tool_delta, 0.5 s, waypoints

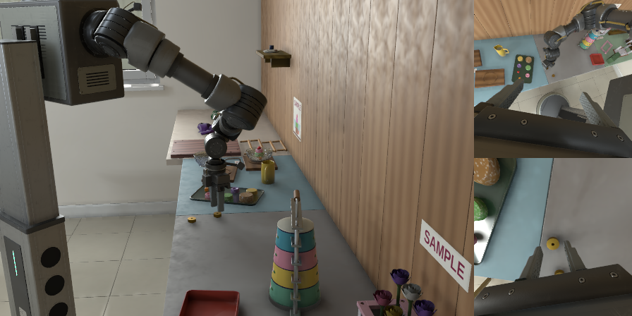R -76 617 1524, 0 100 0, 48 0 -88, 42. L -325 127 1654, 53 78 -33, -43 -8 -90, 110. Base. Camera 659, 0 28 96, 100 2 0

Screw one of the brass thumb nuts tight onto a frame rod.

R499500527500500501500 L500500500 B500500500
